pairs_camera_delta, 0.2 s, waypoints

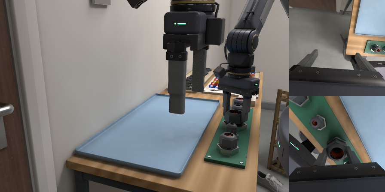R 281 58 827, 1 96 28, -62 -22 75, 54. L 69 -4 415, 1 96 28, 41 -26 87, 110. Base. Camera 1164, -1 -96 -28

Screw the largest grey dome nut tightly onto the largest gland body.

R: position x=+0 y=+1 z=+0 rotation rx=+0.4 ry=+49.4 rz=+14.4 grip=-10 | L: position x=+0 y=-1 z=+0 rotation rx=-0.1 ry=-0.1 rz=-0.1 | base forward=+0 left=+0 turn_left=+0.0
